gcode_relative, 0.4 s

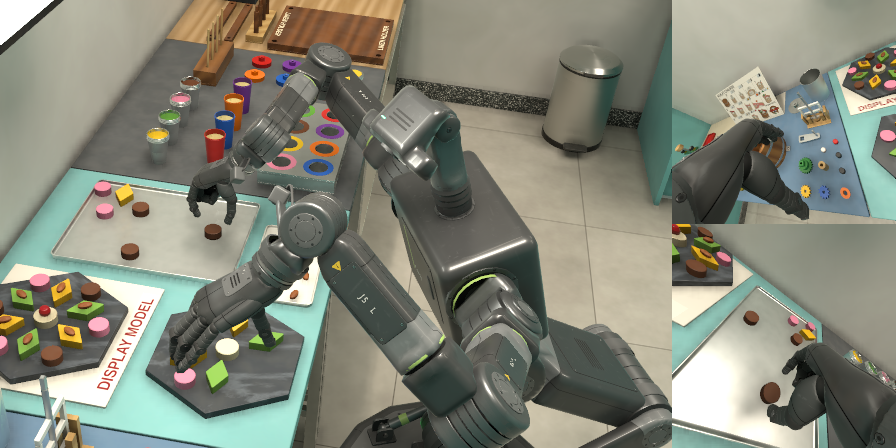R 469 -324 58, 0 0 -100, 86 -52 -1, 32, tips 15 14 124, 15 79 125, 6 43 74, -10 40 66, -21 39 60. L 546 287 300, 0 0 -100, -100 0 0, 96, tips 15 12 123, 21 -106 124, 4 -106 125, -13 -107 122, -28 -104 102. Base. Camera 687 1130 1139, -25 -76 -60, -96 26 7

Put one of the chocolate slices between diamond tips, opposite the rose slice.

T1 G91 G1 X0.1 Y-2.1 Z-4.9 A-0.1 B0.0 C0.4 S32.7
T2 G91 G1 X0.4 Y0.3 Z-0.3
